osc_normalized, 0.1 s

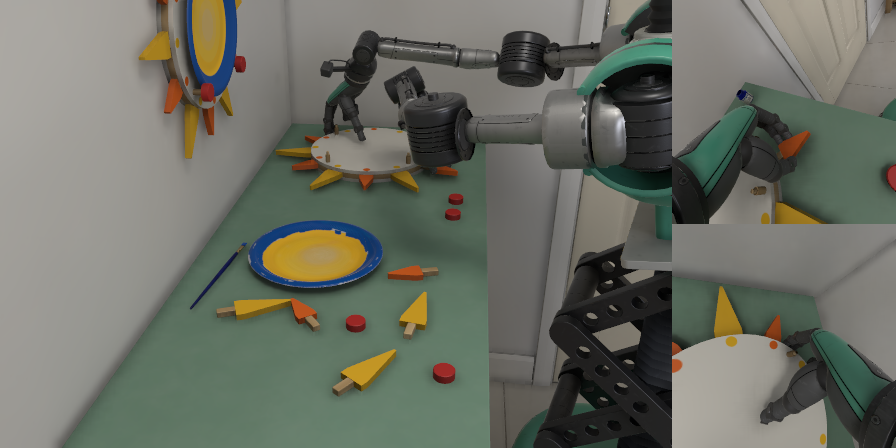R 733 -247 34, -19 7 -98, 90 -39 -20, 96, tips 15 -12 123, 24 106 124, 6 107 126, -10 40 66, -21 39 60. L 478 -187 23, -1 1 -100, 27 96 1, 24, tips 15 -27 124, 24 -66 125, 6 -67 125, -10 -43 56, -22 -41 51. Base. Camera 18 1131 603, 42 -78 -46, -89 -46 -3

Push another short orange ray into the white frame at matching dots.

[0.000, 0.000, 0.000, 0.000, 0.000, 0.000, -1.00, 0.000, 0.000, 0.000, 0.000, 0.000, 0.000, 0.000, 0.000, 0.000, 0.000, 0.000, 0.000, 0.000, 0.000, 0.000, 0.011, 0.002, 0.002, 0.000, 0.000, 0.000, 0.80, 0.000, 0.000, 0.000, 0.000, 0.000, 0.000, 0.000, 0.000, 0.000, 0.000, 0.000, 0.000, 0.000, 0.000, 0.000, 0.000, 0.000, 0.000]
